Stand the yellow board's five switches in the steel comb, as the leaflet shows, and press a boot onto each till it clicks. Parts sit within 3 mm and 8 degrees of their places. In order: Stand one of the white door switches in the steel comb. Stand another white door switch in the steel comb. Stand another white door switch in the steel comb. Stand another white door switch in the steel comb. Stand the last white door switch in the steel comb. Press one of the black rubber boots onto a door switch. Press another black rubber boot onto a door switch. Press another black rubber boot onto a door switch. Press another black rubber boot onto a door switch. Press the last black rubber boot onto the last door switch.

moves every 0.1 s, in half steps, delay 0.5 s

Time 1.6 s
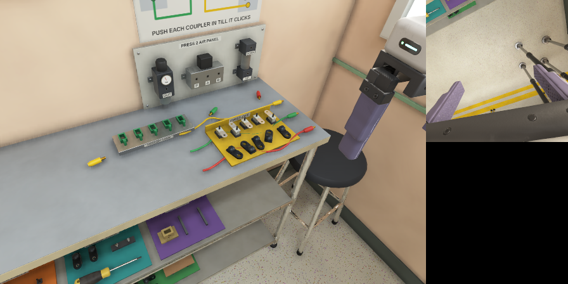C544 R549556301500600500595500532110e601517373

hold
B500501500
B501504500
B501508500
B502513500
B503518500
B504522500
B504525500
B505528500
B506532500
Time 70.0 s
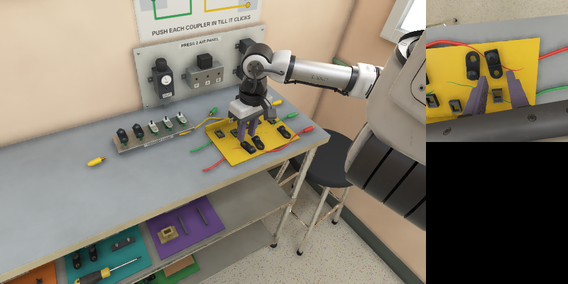C544 R524636388500600500420500440030e608577357

R499538498500498500500
R500532500
R500520500
R500510500
hold
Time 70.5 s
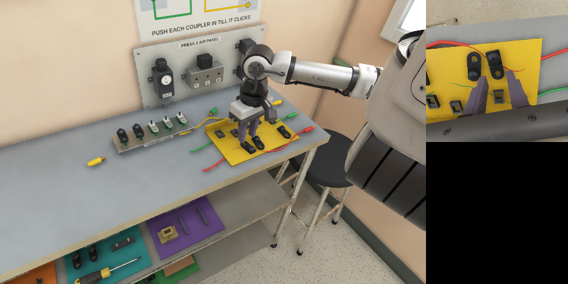C544 R524637388500600500421500439030e609578357

hold
R500500500500500500470
hold
hold
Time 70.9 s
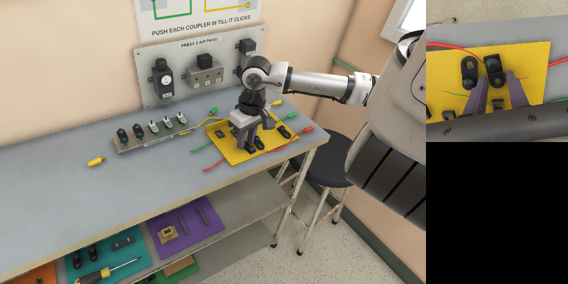C544 R524643388500600500421500439030e608580356

hold
hold
hold
R500498500
R500488500
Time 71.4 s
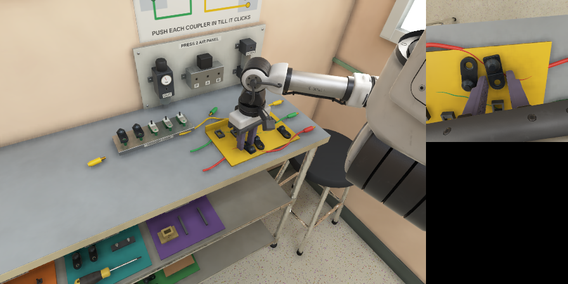C544 R524644388500600500421500439030e608581356

R500476500
R500462500
R500454500e503486503
R500466500
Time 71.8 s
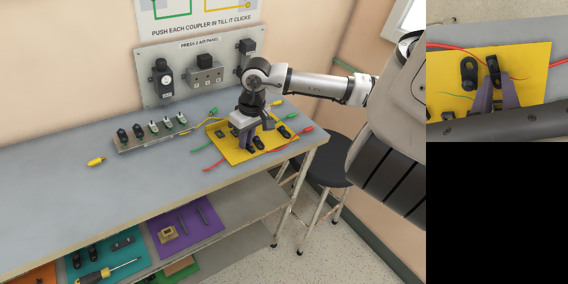C544 R524644388500600500421500439015e608581356

hold
hold
hold
R480488504500492500500
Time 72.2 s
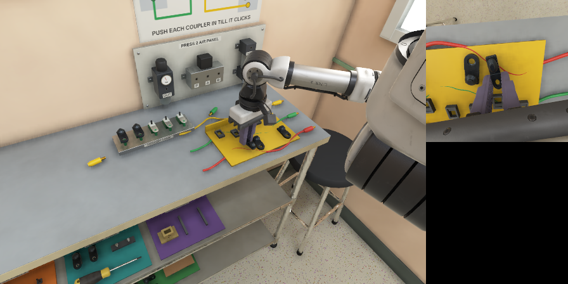C544 R524639388500600500421500439014e609578356

R460476506500482500500
R447470505500464500500
R447474505500448500500
R448476507500434500500
R445478506501426502500
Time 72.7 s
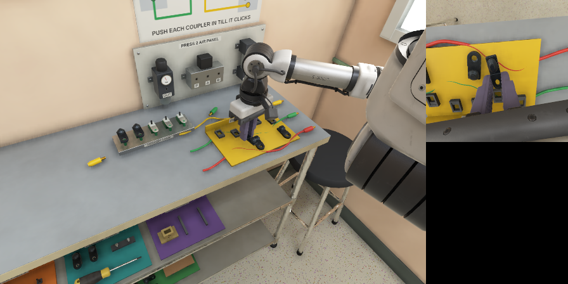C544 R524635388500600500421500439014e609577357

R445480506501422502500e454482533
R443482507500418500500e450482534
R443486507500414500500e449480532
R442488507500410500500e449478530
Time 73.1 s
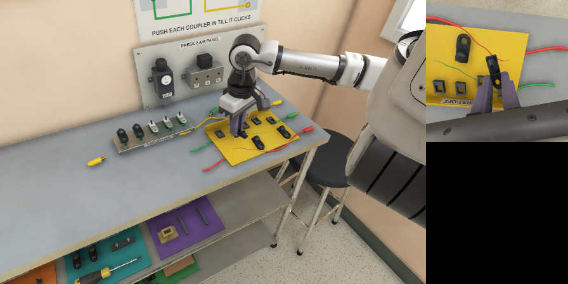C544 R516631389500600500433500426014e601573364

R442492507500406500500e445484527
R442494507500404500500e443486526
R441498505500404500500e446486523
R441500505500406500500e446486521
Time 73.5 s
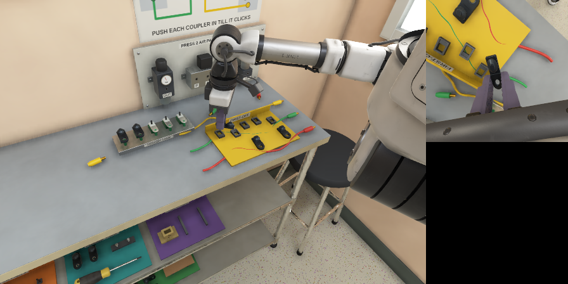C544 R505626390500600500479500402014e592569371

R442502507500406500500e443490517
R442500507500408500500e442496515
R442502507501410502500e441496514
R441504505501414502500
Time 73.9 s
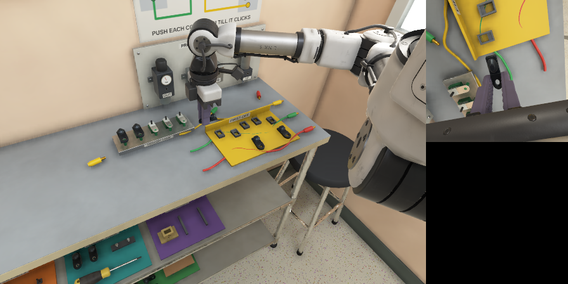C544 R491624391500600500549500413014e581565377

R442504507500418500500
R442506507500424500500
R442510507500430500500
R443514505500438500500
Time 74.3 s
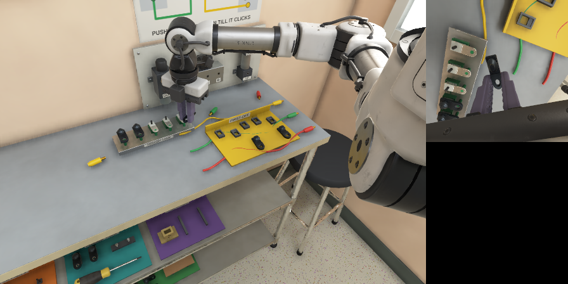C544 R479624392501600501592500461014e569563380

R453524504500456500500
R465532502501474502500
R482524501
R494510502500496500500
